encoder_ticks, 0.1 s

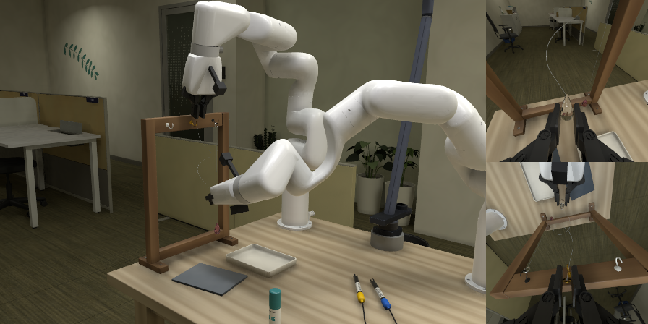R joints -9 -4 15 86 -12 100 -77, 490 -330 441, -3 -22 -97, 99 -14 1, 13. L joints 43 37 -3 89 90 55 -120, 488 -251 201, -18 -91 -36, -98 19 0, 18. Camera 1281 674 540, -68 -71 -19, -72 69 0
1949,2008,2223,3025,1913,3190,1173,13,2541,2473,2016,3064,3077,2673,679,18

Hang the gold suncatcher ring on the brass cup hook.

1967,2003,2244,3042,1851,3187,1152,9,2553,2548,2022,3006,3116,2666,645,14
